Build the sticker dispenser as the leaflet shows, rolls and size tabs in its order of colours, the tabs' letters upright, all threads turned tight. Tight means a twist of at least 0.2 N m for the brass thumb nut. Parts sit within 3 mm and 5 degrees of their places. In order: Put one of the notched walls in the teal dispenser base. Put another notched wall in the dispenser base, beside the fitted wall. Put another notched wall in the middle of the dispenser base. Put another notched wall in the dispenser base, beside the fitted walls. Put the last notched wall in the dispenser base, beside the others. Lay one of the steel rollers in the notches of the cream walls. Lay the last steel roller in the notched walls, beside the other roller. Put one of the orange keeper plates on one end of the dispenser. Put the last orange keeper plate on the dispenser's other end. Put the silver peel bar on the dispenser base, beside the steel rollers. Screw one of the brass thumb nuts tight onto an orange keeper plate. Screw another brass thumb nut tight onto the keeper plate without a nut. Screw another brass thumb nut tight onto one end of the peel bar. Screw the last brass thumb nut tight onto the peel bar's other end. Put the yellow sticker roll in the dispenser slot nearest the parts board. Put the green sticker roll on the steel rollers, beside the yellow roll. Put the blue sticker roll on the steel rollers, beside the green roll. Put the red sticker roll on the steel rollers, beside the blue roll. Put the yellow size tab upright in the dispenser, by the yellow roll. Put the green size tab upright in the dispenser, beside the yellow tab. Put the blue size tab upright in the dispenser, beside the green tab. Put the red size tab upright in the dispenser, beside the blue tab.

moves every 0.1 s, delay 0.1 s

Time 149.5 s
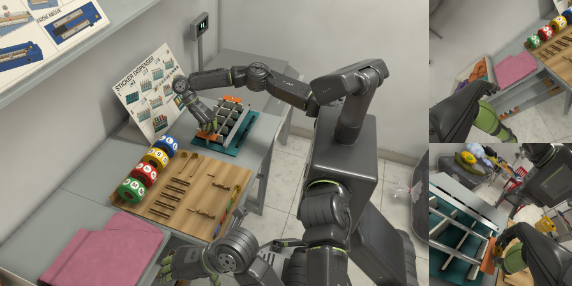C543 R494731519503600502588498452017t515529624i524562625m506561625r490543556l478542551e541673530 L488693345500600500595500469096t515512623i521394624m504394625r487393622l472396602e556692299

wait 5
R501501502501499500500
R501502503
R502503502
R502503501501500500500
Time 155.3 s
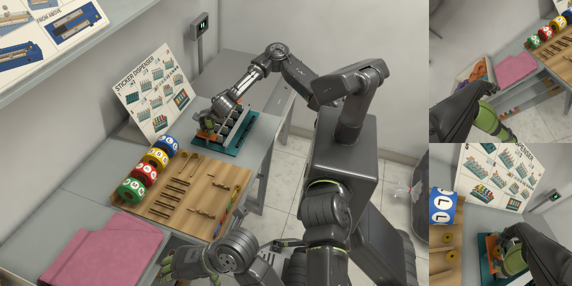C543 R494732520503600502429501570030t515525624i524569625m506569625r490540566l479539560e567661549 L488693345500600500595500469096t515512623i521394624m504394625r487393622l472396602e556692299

R501497501499450501500e541505519
R500498501500454501500
R500498501500459501500e523501508
R500499501499463500500
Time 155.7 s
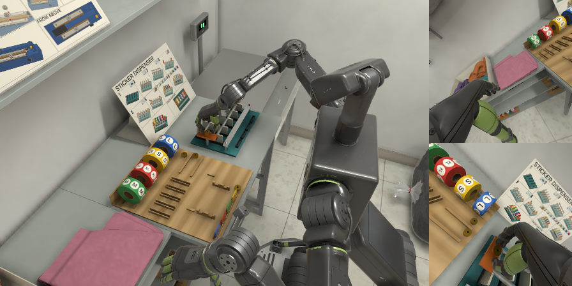C543 R494732520503600503401502514030t515525624i524569625m506569625r490540566l479539560e581662555 L488693345500600500595500469096t515512623i521394624m504394625r487393622l472396602e556692299

R499498502499466500500
R499499502499468500500
R499499502500468501500e498503500
R500499502500467501500
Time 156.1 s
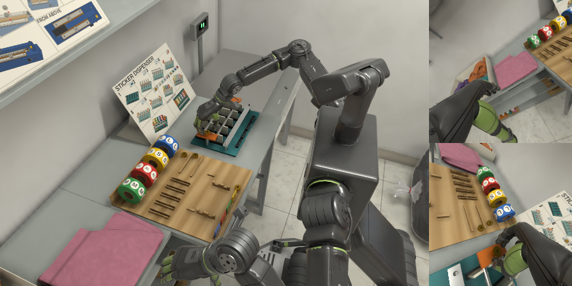C543 R494732520503600502407504463030t515525624i524569625m506569625r490540566l479539560e582664556 L488693345500600500595500469096t515512623i521394624m504394625r487393622l472396602e556692299

R499499501500466500500
R500500501500463499500
R500500500500458500500e473512492
R500500500500453500500
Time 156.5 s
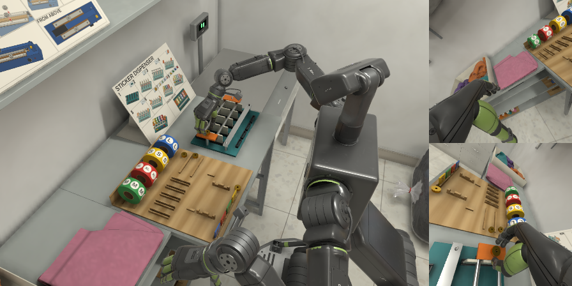C543 R494732520503600502440504420030t515525624i524569625m506569625r490540566l479539560e575669554 L488693345500600500595500469096t515512623i521394624m504394625r487393622l472396602e556692299

R500500500500449500500
R500501499500448499500e455506475
R500502499500448499500
R500503500501448500500
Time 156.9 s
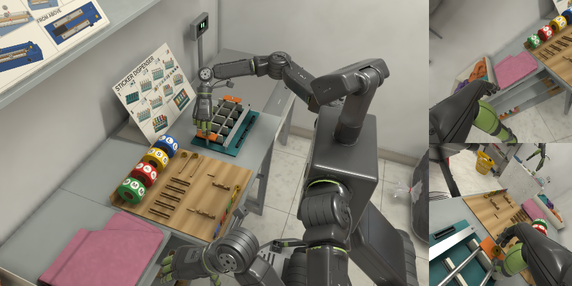C543 R494732520502600501523501403029t515525624i524569625m506569625r490540566l479539560e556673544 L488693345500600500595500469096t515512623i521394624m504394625r487393622l472396602e556692299

R501504500501448500500e459501465
R502504500501450499500t500506501i500495500m500495500e465499466
R501502501501460499500t500509501e475500473
R501502501502472500500t500504500i500494500m500495500
